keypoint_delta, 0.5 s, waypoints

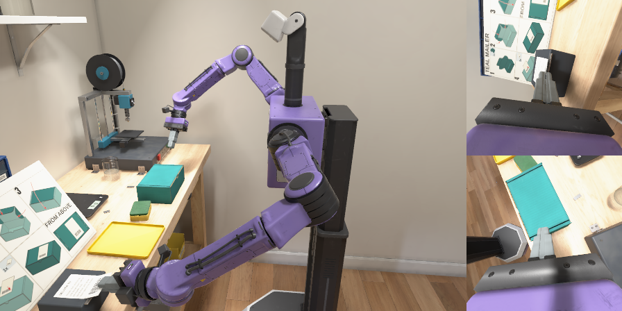R -279 506 1385, -21 82 -54, -93 0 36, 0. L -309 578 624, -88 33 35, 34 94 -3, 0. Base. Camera 670, 0 37 93, 100 1 0

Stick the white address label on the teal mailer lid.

R500500500 L500439506501505499498497499 B500500500
